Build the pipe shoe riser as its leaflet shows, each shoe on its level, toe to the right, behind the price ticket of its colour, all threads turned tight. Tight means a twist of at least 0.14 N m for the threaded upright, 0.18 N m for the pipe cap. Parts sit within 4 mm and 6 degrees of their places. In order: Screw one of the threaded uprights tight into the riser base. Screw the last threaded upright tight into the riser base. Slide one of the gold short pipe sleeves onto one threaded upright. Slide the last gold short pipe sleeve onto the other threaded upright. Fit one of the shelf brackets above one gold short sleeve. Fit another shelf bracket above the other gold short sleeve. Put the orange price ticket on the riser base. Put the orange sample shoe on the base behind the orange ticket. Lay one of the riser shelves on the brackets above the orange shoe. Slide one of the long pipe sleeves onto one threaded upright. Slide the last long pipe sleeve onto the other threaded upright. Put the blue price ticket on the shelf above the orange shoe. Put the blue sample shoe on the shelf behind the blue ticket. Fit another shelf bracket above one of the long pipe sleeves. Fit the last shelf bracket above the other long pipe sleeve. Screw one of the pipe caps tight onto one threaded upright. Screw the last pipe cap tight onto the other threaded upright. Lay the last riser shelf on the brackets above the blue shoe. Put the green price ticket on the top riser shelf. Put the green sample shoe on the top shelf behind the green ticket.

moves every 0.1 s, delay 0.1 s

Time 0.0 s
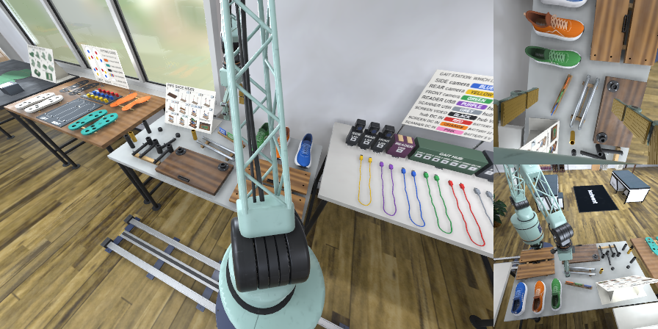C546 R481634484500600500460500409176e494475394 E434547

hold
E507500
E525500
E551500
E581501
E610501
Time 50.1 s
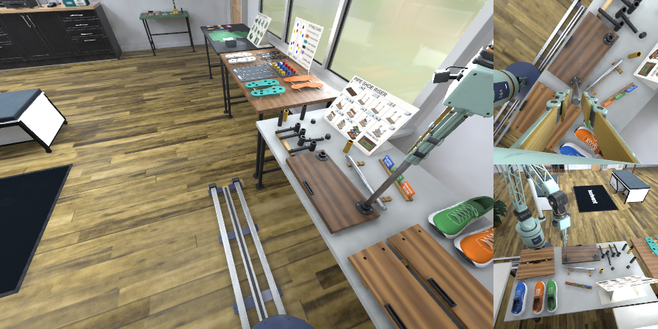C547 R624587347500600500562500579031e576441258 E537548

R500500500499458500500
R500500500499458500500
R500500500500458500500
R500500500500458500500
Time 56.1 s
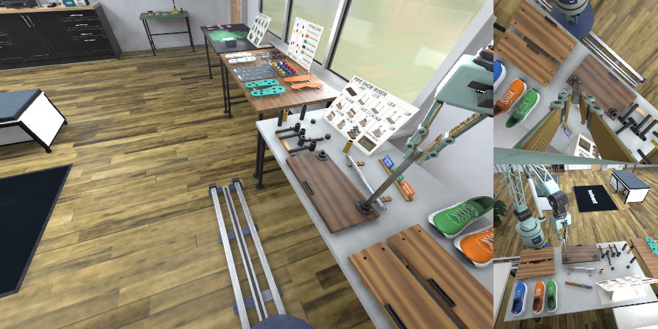C547 R624588347500600500429500570020e576441259 E537548

R499500500500542500500
R499500500500542500500
R499500500500542500500
R499500500500542500500
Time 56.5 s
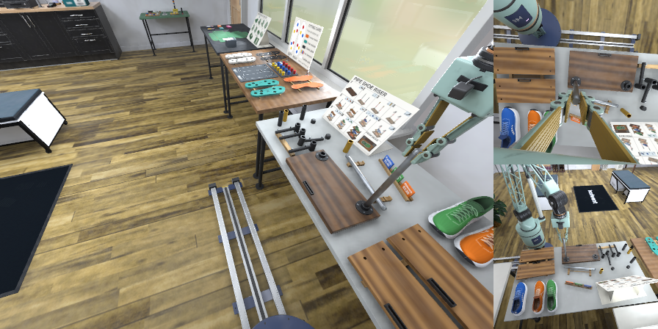C547 R624588347500600500483500599020e576441259 E537548

R499500500500542500500
R499500500500542500500
R499499500500543500500
R499499500500543500500
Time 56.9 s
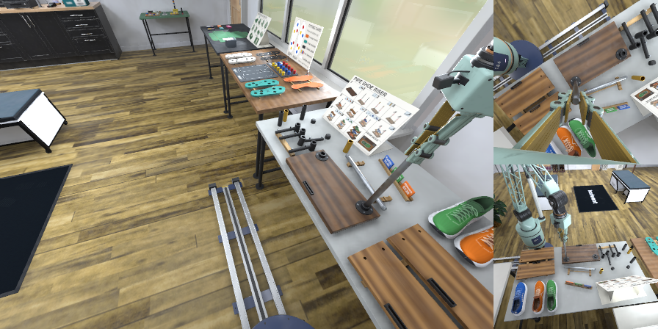C547 R624588347500600500544500590020e576441258 E537548

R499499500500542500500
R500499500500542500500
R500499500500542500500
R499499500500542500500
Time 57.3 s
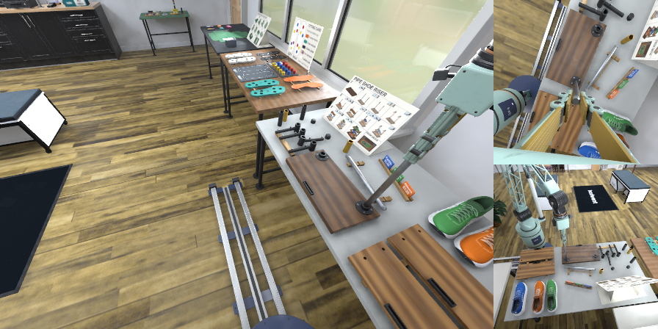C547 R624588347500600500588500547020e576441259 E537548

R499499500500542500500
R499499500500542500500
R500499500500539500500
R500499500500525500500
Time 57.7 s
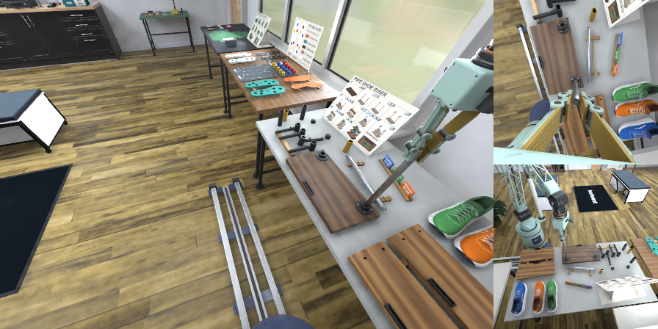C547 R624588347500600499599500487020e576441259 E537548

hold
hold
hold
R499499500501500500511
hold
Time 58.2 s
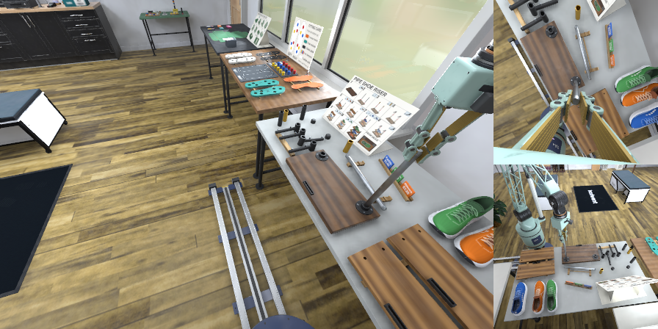C547 R624588347500600499596500472020e576441259 E537548

R500499500500500500500
hold
R500501500500491500500
R499500500500474500500
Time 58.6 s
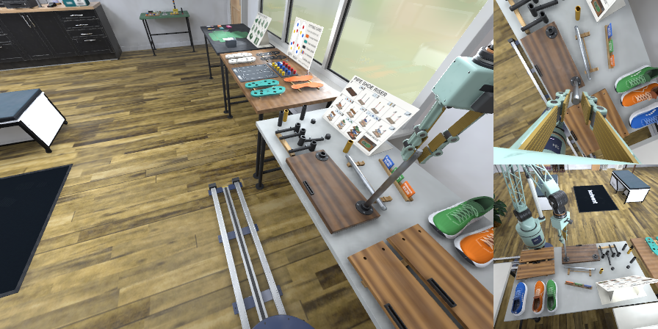C547 R624588347500600500596500472031e576441259 E537548

R500500500500462500500
R500500500500458500500
R500500500500459500500
R500500500500459500500
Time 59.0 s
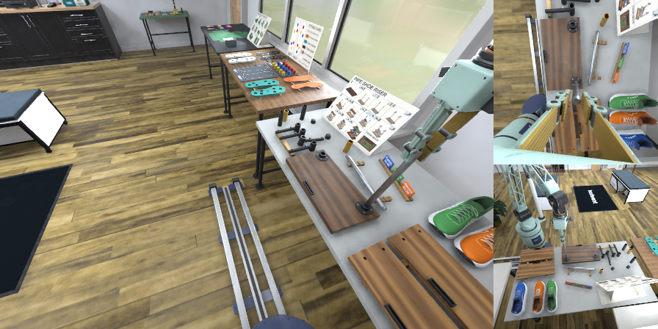C547 R624588347500600500598500519031e576441259 E537548

R500500500500459500500
R500500500500458500500
R500500500500459500500
R500500500500459500500
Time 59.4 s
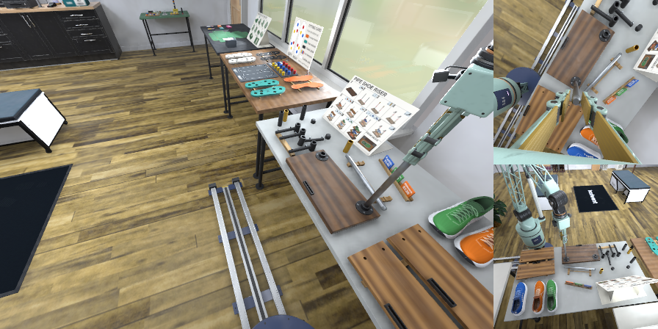C547 R624588347500600500569500572031e576441258 E537548

R500500500500459500500
R500500500500458500500
R500500500499458500500
R500500500499458500500
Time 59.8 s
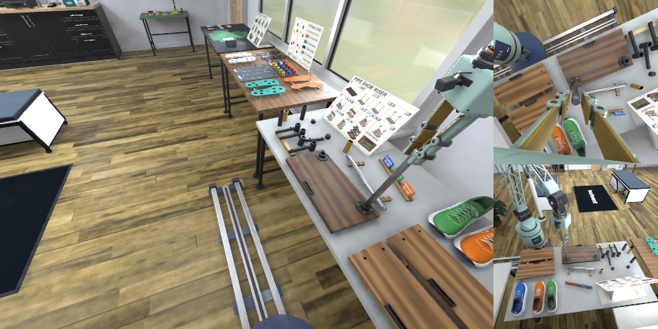C547 R624588347500600500515500599031e576441258 E537548

R500500501500459500500
R500500500500459500500
R500500500500459500500
R500500500500459500500
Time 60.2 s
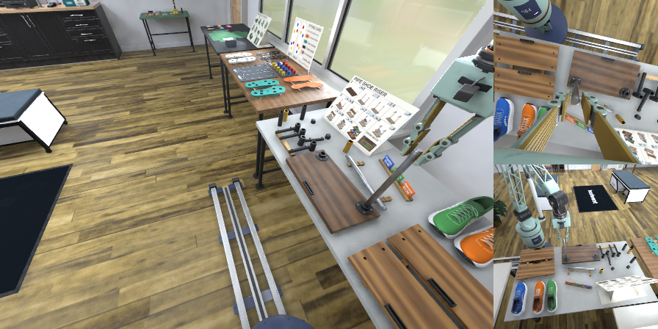C547 R624588347500600500455500589031e576441259 E537548

R500500500500459500500
R500500500500459500500
R500500500500459500500
R500500500500458500500
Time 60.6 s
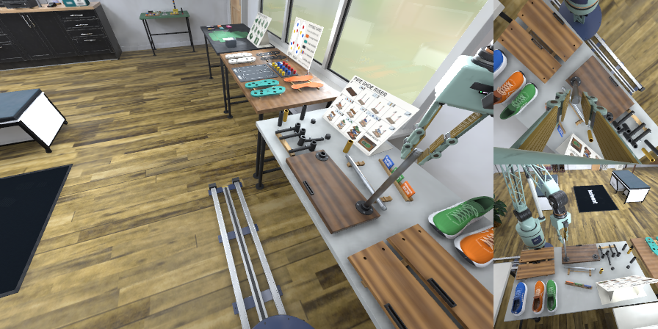C547 R624588347500600500412500548031e576441259 E537548

R500500500500458500500
R500500500500458500500
R500500500500459500500
R500500500500469500500
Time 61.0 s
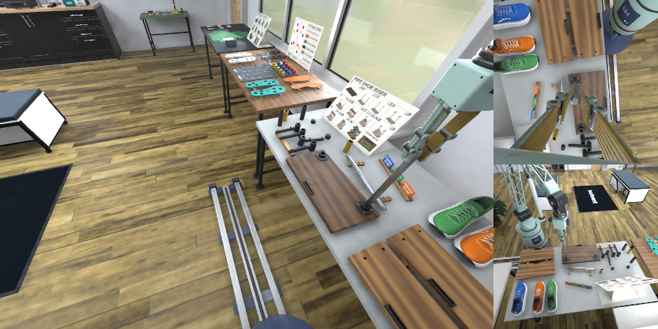C547 R624588347500600500401500487031e576441259 E537548

R500500500500485500500
R500500500500496500500
hold
R500500500500500500469
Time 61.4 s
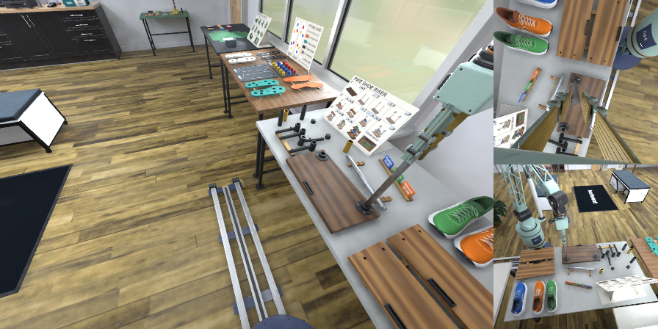C547 R624588347500600500409500459031e576441259 E537548

hold
hold
hold
hold
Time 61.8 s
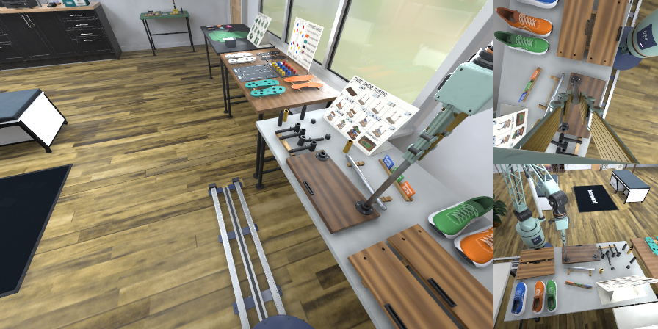C547 R624588347500600500409500459020e576441259 E537548

hold
R500500500500510500500
R500500500500526500500
R500500500500538500500
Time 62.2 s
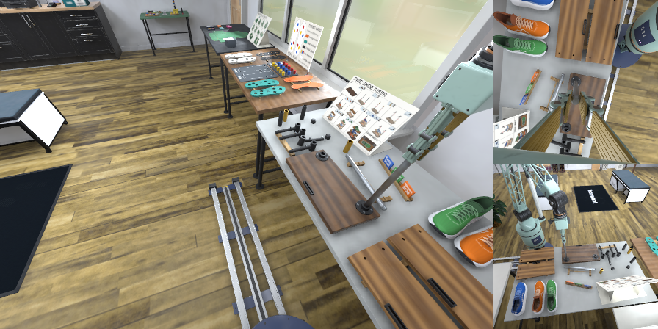C547 R624588347500600500405500469019e576441259 E537548

R499500500500541500500
R499500500500541500500
R499500500500541500500
R500500499500541500500
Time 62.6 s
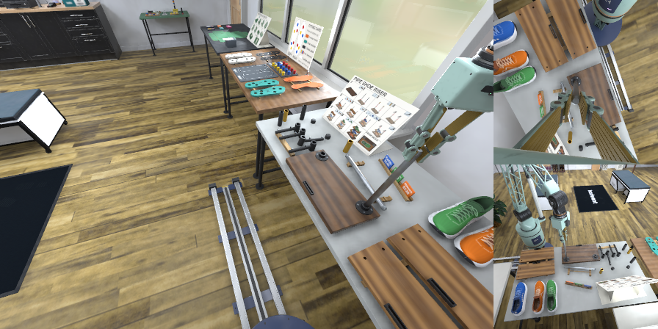C547 R624588347500600500404500528019e576441259 E537548

R499500499500542500500
R499500500500542500500
R499500500500541500500
R499500500500541500500
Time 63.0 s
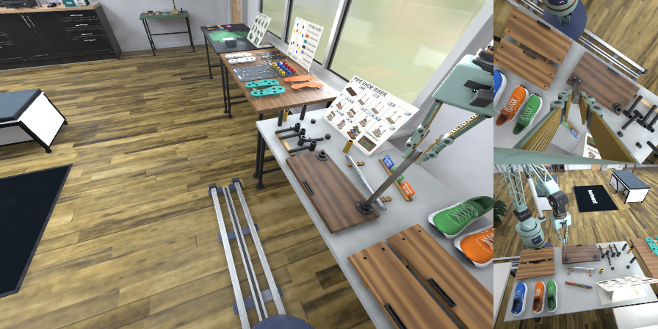C547 R624588347500600500438500579019e576441259 E537548

R499500500500541500500
R499500500500542501500
R499500500500542501500
R499500500500541500500
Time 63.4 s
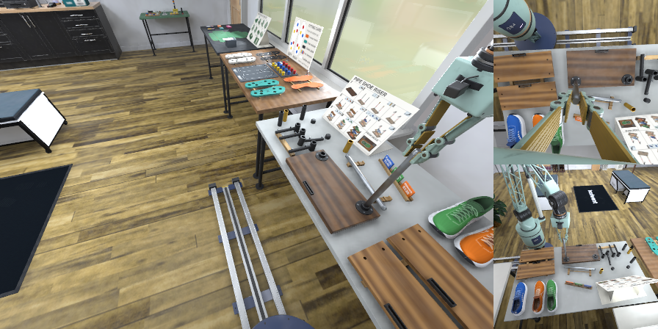C547 R624588347500600500495500600019e576441259 E537548

R499500500500541500500
R499500500500541500500
R499500500500541501500
R499500500500542501500
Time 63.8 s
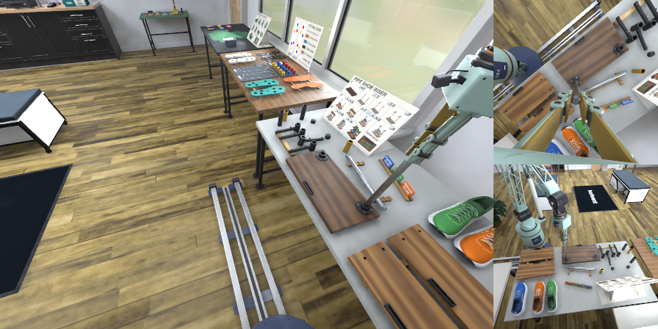C547 R624588347500600500553500585019e576441259 E537548

R499500500500542500500
R499500501500542500500
R499500501500541500500
R499500501500542500500
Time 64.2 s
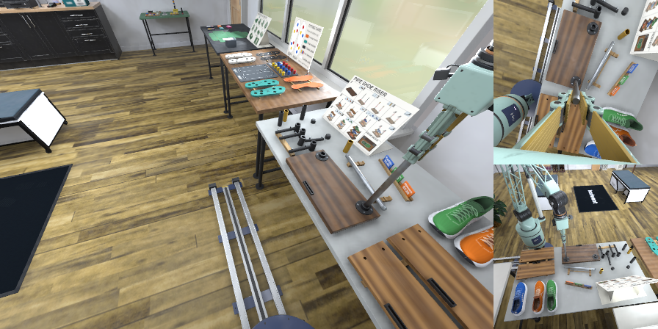C547 R624588347500600499592500539019e576441259 E537548

R499500500501542500500
R500500500501542500500
R499500499500533500500
R499500500500517500500
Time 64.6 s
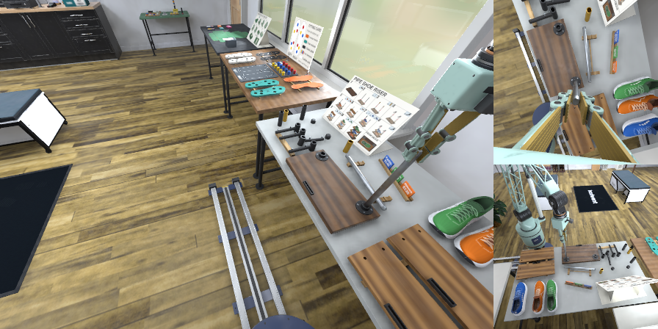C547 R624588347500600500598500481020e576441259 E537548

hold
hold
R500500500500500501516
hold
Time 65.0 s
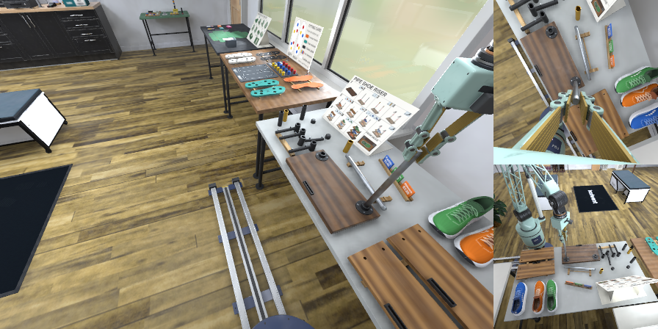C547 R624588347500600500596500473020e576441259 E537548

hold
hold
R500500500
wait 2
R500488500
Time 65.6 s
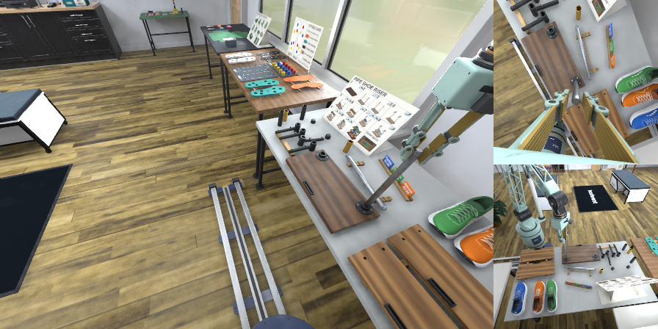C547 R624588347500600500596500473036e576441259 E537548

R500475500
R500465499
R501465500499499500500
R504471497498491500500
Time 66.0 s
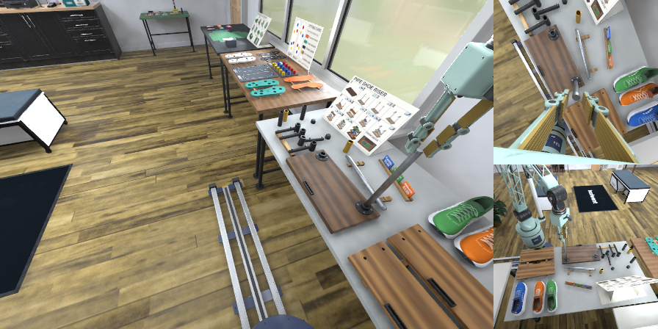C547 R624579347500600500596500473036e574439255 E537548

R508481493497482500500
R511495489496476501500
R512503488496473501506
R513507488496472500500
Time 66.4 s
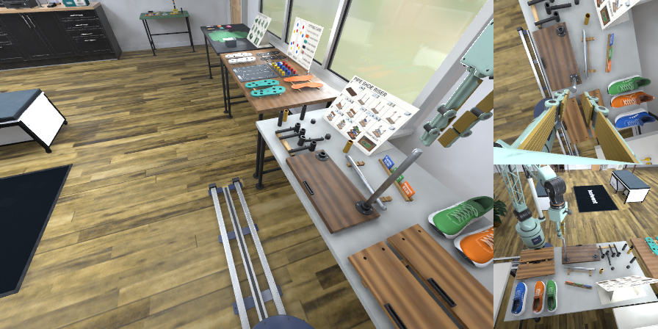C547 R626570344500600498600500494036e573439252 E537548

R513506488496472499500
R513506488496473498500
R513506488496473498500
R513507488497472498500
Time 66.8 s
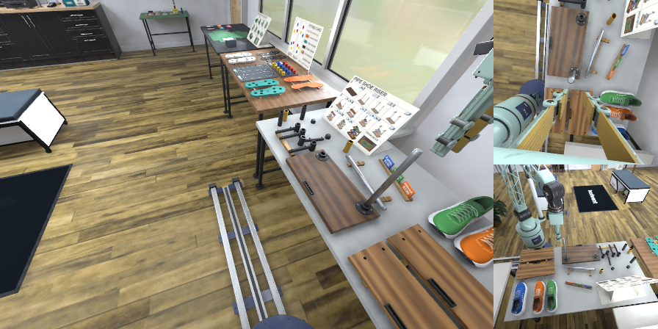C547 R632573339502600493594500535042e575439253 E537548

R514508489497472498500
R515509490497473497500
R517510492498473497500
R519512493498472497500
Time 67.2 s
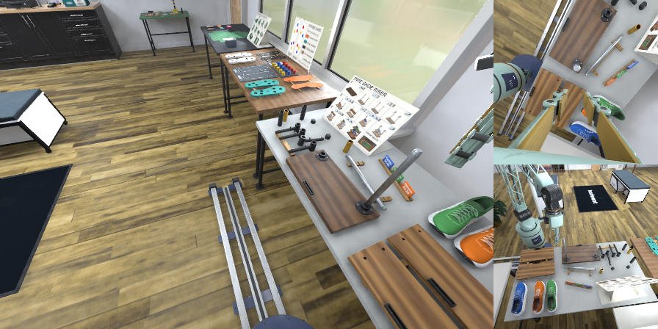C547 R638577335508599491572501569042e576439252 E537548

R521513493499472497500
R522515495499472497500
R524516494500472497500
R526519497500473498500
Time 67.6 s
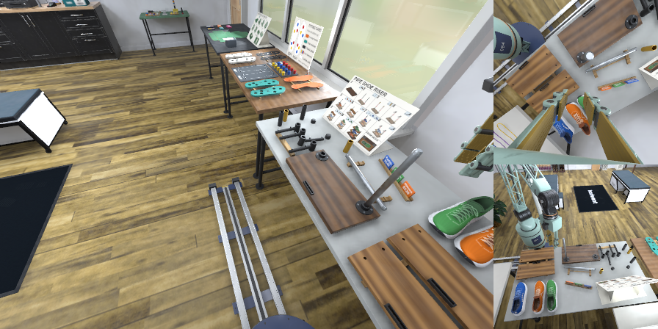C547 R647582332514599494538501593042e578440252 E537548

R528520498500473498500
R530523500500472498500
R531524500501472498500
R534526502501473499500
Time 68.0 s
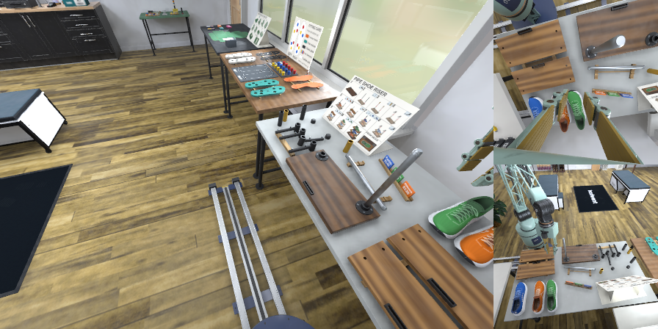C547 R658591331516599499497501600042e584441254 E537548

R535529503501473499500
R534530506501472498500
R531530508502472498500
R526532511502472498500
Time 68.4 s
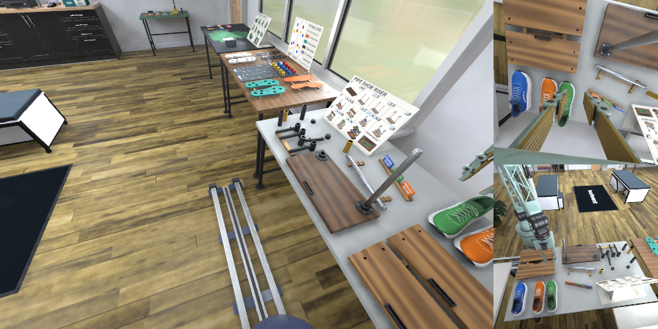C547 R672603332515599506458501591042e596446259 E537548

R520533514502473498500
R510533519503473497500
R503534523504473496500
R493535528505473496500
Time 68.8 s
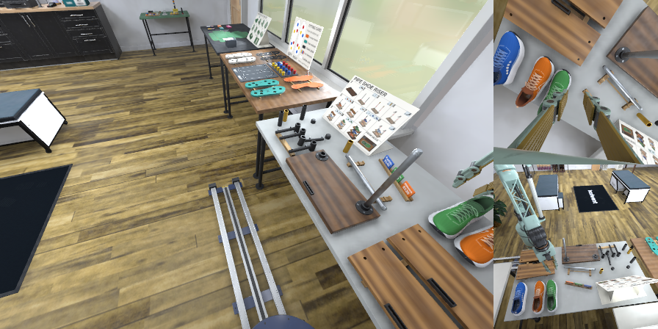C547 R680616338512598513425500566042e608453266 E537548

R484534532505475497500
R475531534506477498500
R470529536507479498500
R465526536508482498500
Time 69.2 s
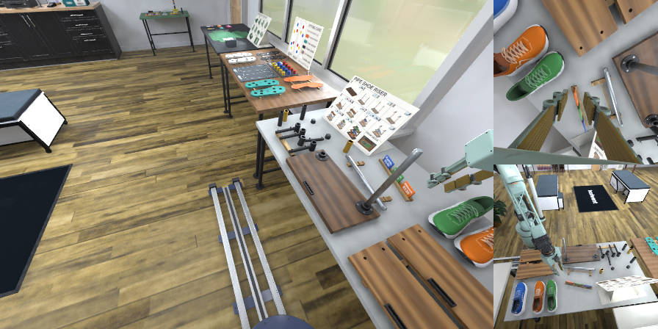C547 R675630351508597522406500534042e613460275 E537548

R463524535508484499500
R462522535507486500500
R462521534507487501500
R463520533507487501500
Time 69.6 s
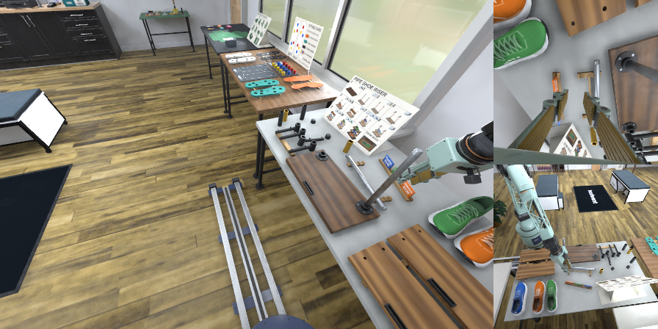C547 R660641365504595532401501510042e612465286 E537548

R465518531507487501500
R470515526506489502500
R478511520505492502500
R485506513504495502500
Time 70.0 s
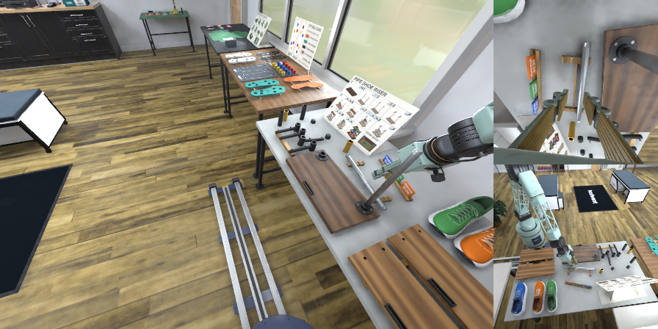C547 R646649377498592539400501492042e611470295 E537548

R490504509503497502500
R495502505
hold
hold
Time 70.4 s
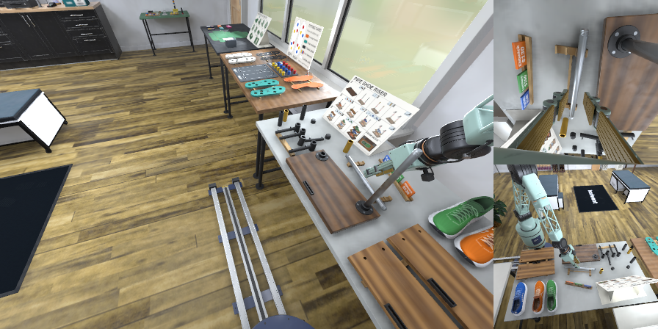C547 R641651381495591541401500487042e612472298 E537548

hold
hold
hold
hold
R500509500
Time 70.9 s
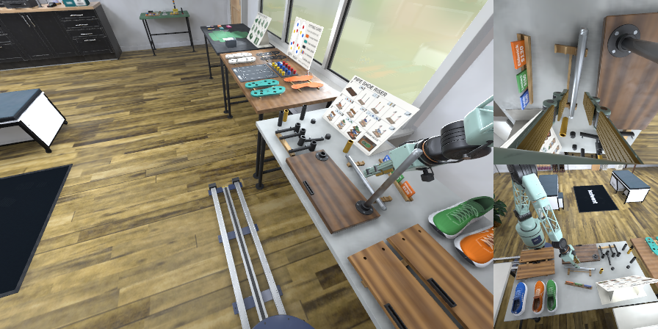C547 R641651381494591542401500487042e612472298 E537548

R501519501
R501527501
R501527500
R501523500500500499500
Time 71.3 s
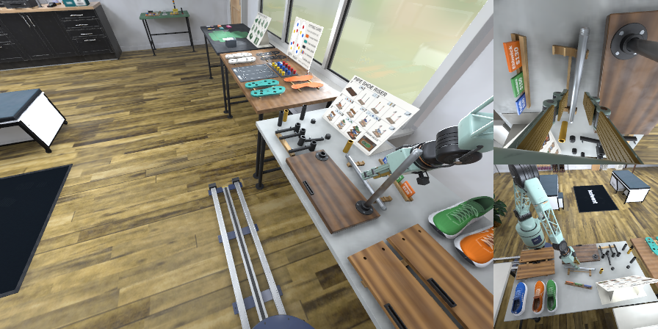C547 R642658382494591542401499487042e615477301 E537548

R500520500
R500513500
R500509500
R500504500500500500500
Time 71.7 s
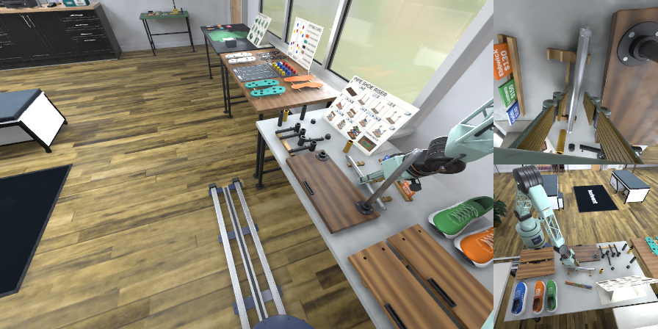C547 R642667382495591542401500487042e618483306 E537548

hold
hold
R500499500500500500460
R500500500500500500460
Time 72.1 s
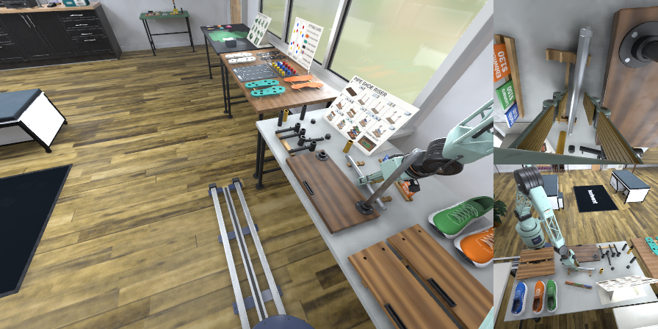C547 R642668382494591542401500487042e618483307 E537548

R500500500500500500460
R500500500500500500468
hold
hold
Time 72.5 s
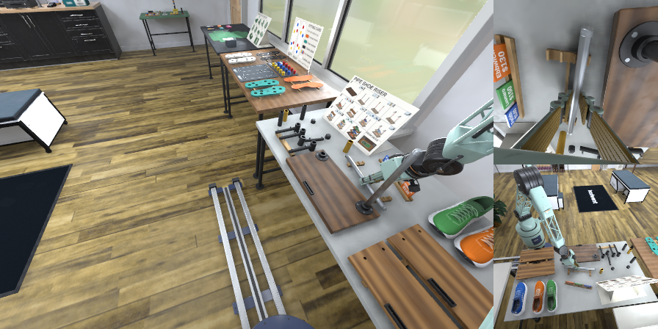C547 R642668382494591542401500487020e618483307 E537548

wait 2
R500489500
R500477500
R498466502500498500500
R496464507500494500500
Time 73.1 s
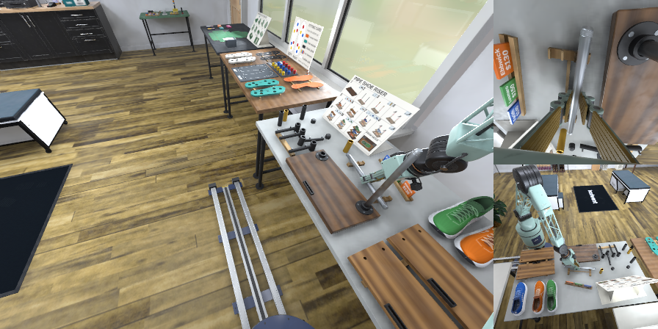C547 R642663382494591541401500487020e617480304 E537548

R491471516499486500500
R485480524499479500500
R481486529499475500500
R479483530499474500500
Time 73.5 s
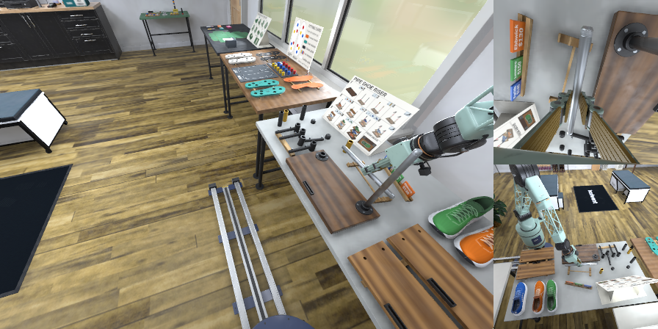C547 R638652387487592537405500468020e612476302 E537548

R476477527497475498500
R473474522494478496500
R470467517492481493500
R469462512490484490500
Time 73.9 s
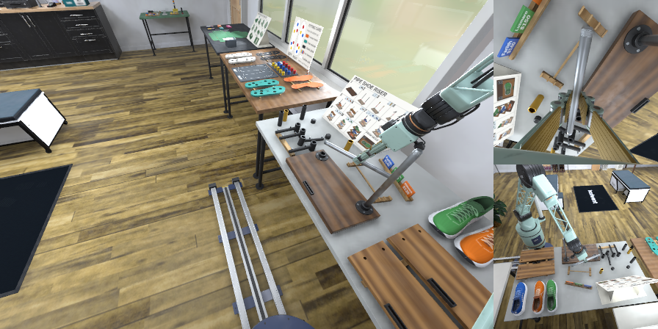C547 R628643398478595524423499436020e606477308 E537548

R468460508489487487500
R468460507488489484500
R470464508486491482500
R474469512484493479500
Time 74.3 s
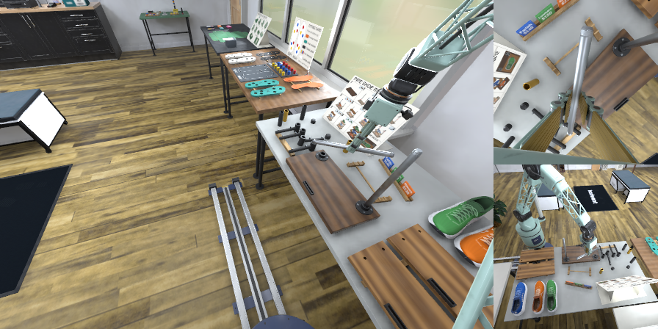C547 R615628402493600505438500422020e588472310 E537548

R477476515484494478500
R480482518484494477500
R482485518485495477500
R484489520485495476500
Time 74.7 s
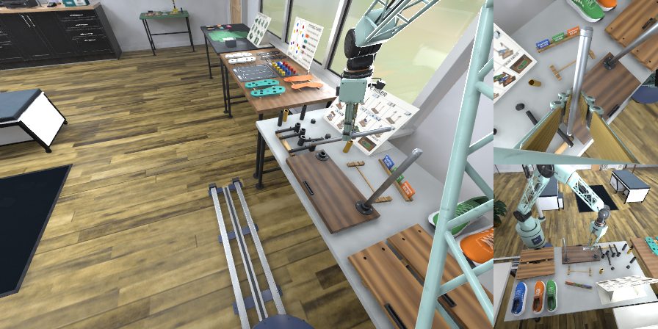C547 R606616407525595483445499416020e568477321 E537548

R486492520485495475500
R487495521486496474500
R488497521486497475500
R489498520487497476500
